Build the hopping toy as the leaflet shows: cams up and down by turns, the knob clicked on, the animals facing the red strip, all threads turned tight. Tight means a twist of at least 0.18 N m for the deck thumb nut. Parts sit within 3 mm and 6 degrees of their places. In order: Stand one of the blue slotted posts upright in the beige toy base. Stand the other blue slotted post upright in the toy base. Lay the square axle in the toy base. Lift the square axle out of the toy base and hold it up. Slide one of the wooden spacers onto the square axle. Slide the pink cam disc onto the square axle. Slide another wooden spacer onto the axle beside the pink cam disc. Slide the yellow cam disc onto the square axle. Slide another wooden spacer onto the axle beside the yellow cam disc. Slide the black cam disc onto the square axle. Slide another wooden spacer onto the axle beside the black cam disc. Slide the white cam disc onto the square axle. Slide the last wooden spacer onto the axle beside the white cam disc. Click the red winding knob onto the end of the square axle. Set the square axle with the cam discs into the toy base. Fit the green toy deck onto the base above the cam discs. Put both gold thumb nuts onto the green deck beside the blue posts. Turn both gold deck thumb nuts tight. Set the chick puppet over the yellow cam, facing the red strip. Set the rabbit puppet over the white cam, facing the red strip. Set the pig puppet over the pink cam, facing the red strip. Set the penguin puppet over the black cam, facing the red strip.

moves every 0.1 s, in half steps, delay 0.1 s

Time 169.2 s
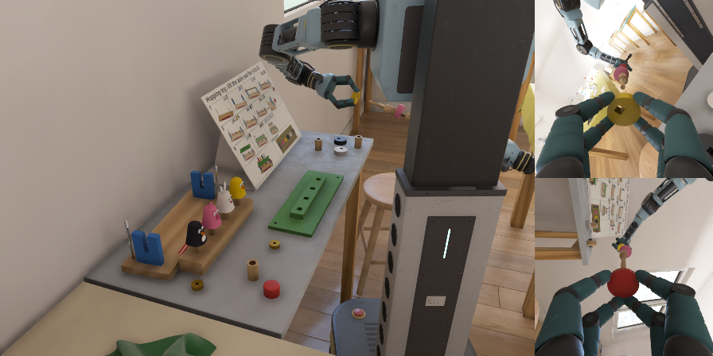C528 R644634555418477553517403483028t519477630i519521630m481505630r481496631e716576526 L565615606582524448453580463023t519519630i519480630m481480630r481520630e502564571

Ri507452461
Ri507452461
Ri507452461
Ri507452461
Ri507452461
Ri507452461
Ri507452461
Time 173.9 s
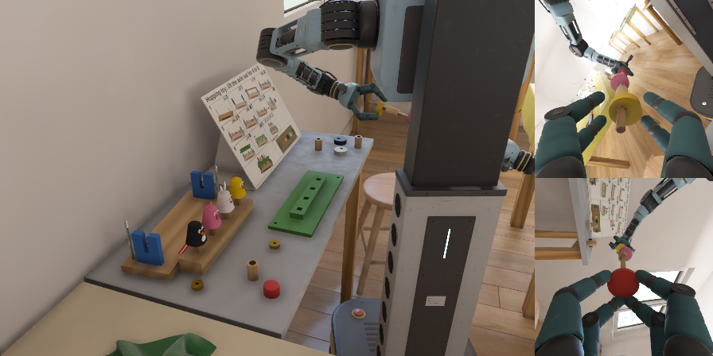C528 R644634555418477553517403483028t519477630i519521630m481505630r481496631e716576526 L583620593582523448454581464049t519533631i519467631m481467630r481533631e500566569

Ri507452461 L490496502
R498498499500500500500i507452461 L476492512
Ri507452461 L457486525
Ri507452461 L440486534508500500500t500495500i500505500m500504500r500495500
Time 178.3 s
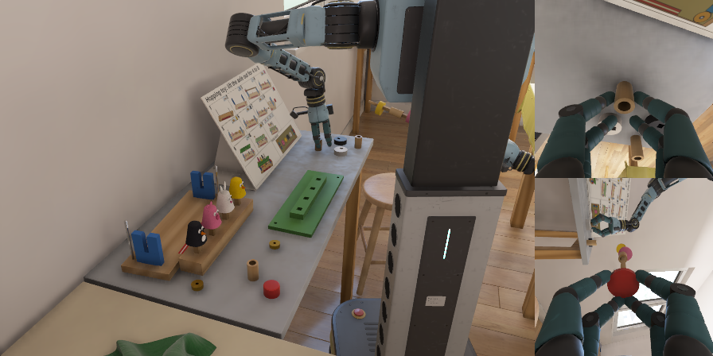C528 R644634555419477553516403482028t519477630i519521630m481505630r481496631e716576525 L540649593520598497513500599020t519519631i519483631m481484630r481515630e481554552

Ri507452461 L500480498
Ri507452461 L502462500500498498500
Ri507452461 L507442504497490495500
Ri507452461 L515432511486472487500m500501500
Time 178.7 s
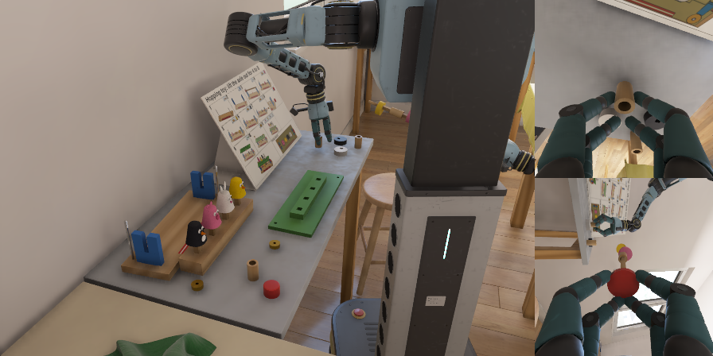C528 R644634555419477553516403482028t519477630i519521630m481505630r481496631e716576525 L540645593521598497512500599019t519519631i519483631m481488628r481509628e480553551

Ri507452461 L525436518467442475500
Ri507452461 L535446526450416465500
Ri507452461 L541454533435404463500
Ri507452461 L546456536425402465500
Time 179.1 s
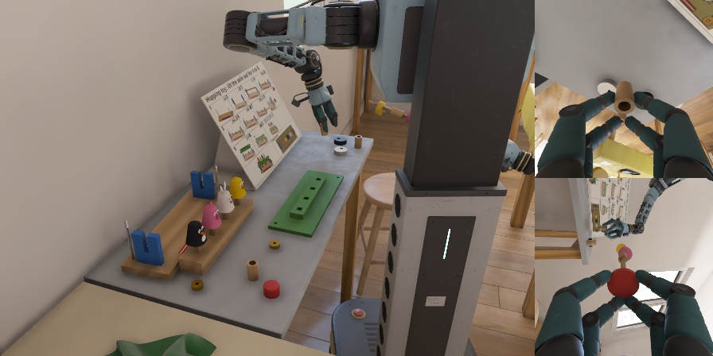C528 R644634555419477553516403482028t519477630i519521630m481505630r481496631e716576525 L545634597538592488477522595019t519519631i519483631m481489628r481509628e479551550

Ri507452461 L549458537416406468500e529514540
Ri507452461 L548458535408412472500
Ri507452461 L548458535401418475500
Ri507452461 L550458535396426479500
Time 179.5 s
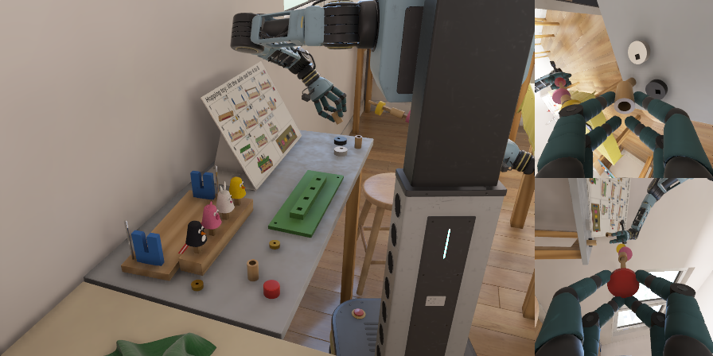C528 R644634555419477553516403483028t519477630i519521630m481505630r481496631e716576525 L554627603564572474443568546019t519519631i519483631m481489628r481509628e483553556

Ri507452461 L550460535392434482500
Ri507452461 L545464530398446487500
Ri507452461 L537472524417462490500
Ri507452461 L524480515440476492500
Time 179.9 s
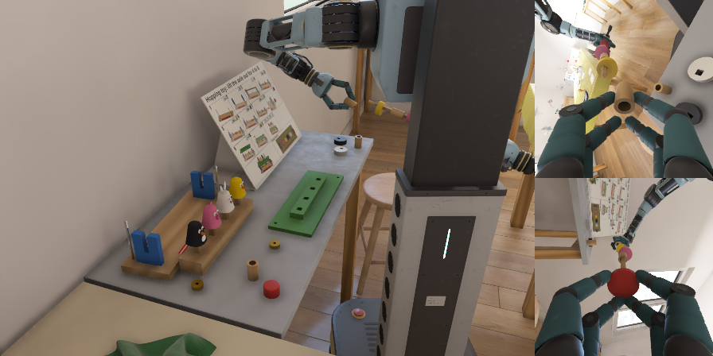C528 R644634556419477553516403483028t519477630i519521630m481505630r481496631e716576525 L563619609583545465446580474019t519519631i519483631m481489628r481509628e491559564

Ri507452461 L514488507
R500498498i507452461
Ri507452461
Ri507452461 L500500498500500500500
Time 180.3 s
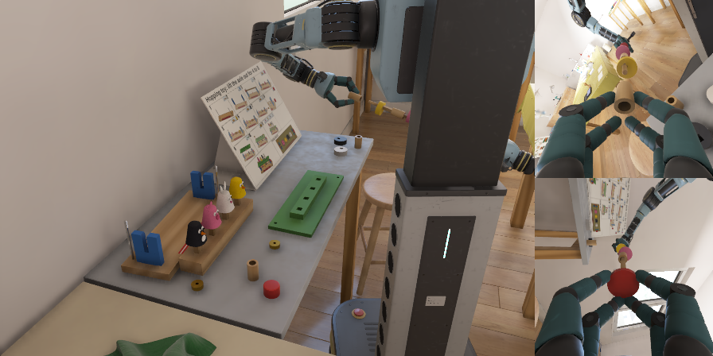C528 R644634555419477553516403482028t519477630i519521630m481505630r481496631e716576525 L565617611586535464451574455019t519519631i519483631m481489628r481509628e495561567

Ri507452461
Ri507452461
Ri507452461
Ri507452461
Ri507452461
Ri507452461
Ri507452461
Ri507452461
Ri507452461
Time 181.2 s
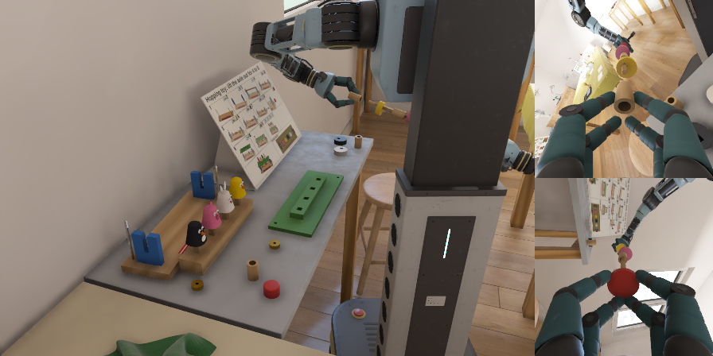C528 R644634555419477553516403482028t519477630i519521630m481505630r481496631e716576525 L565617611586535464451574455019t519519631i519483631m481489628r481509628e495561567

Ri507452461 L500498494
Ri507452461 L505496486
Ri507452461 L513496478500500498500
Ri507452461 L521494468501500498500
Ri507452461 L526496465
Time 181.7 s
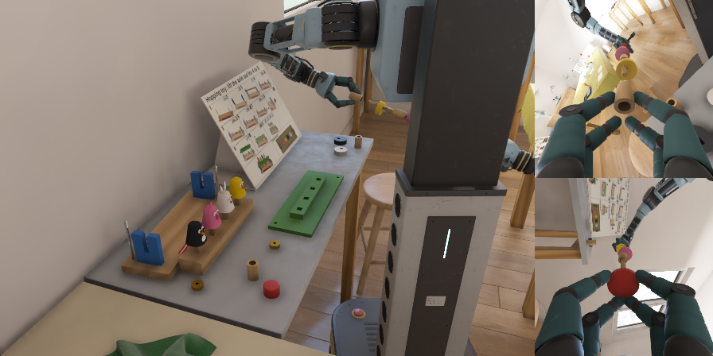C528 R644634555419477553516403482028t519477630i519521630m481505630r481496631e716576525 L566617609586535464451574455019t519519631i519483631m481489628r481509628e494561566

Ri507452461 L526498471
Ri507452461 L527504475
Ri507452461 L531508476
Ri507452461 L538510472
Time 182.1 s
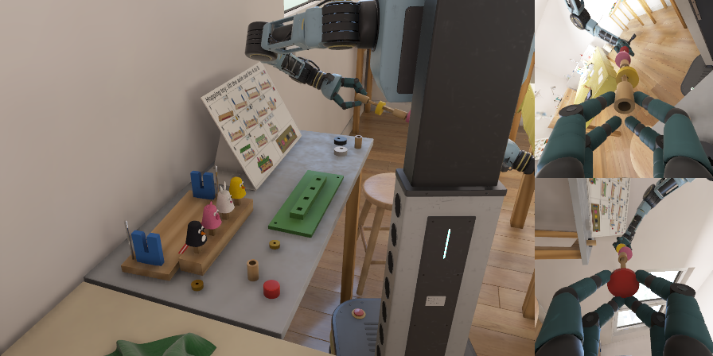C528 R644634555419477553516403482028t519477630i519521630m481505630r481496631e716576525 L571617604587535464451575455019t519519631i519483631m481489628r481509628e492561564

Ri507452461 L546512468
Ri507452461 L547512465
Ri507452461 L549512465e508502506
Ri507452461 L546512468
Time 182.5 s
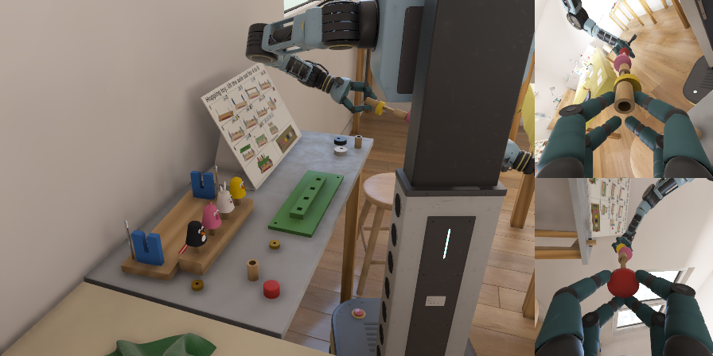C528 R644634555419477553516403482028t519477630i519521630m481505630r481496631e716576525 L579619599587535464451575455019t519519631i519483631m481489628r481509628e493562564

Ri507452461 L537508474
Ri507452461 L524506482
Ri507452461
Ri507452461 Lt500495499i500509497
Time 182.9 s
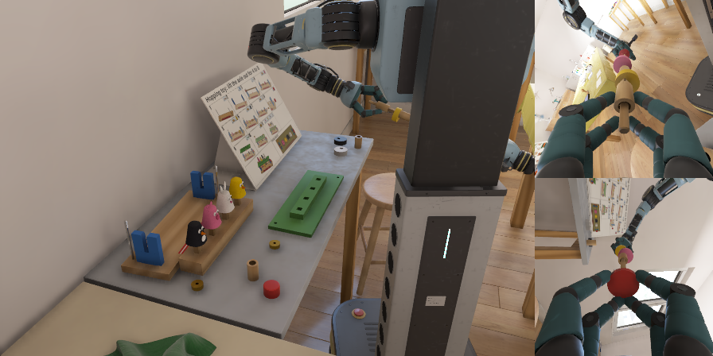C528 R644634555419477553517403482028t519477630i519521630m481505630r481496631e716576525 L586621595587535464451575455019t519519631i519483631m481489628r481509628e494562565

Ri507452461
Ri507452461
Ri507452461
Ri507452461 Lt500497499i500506498
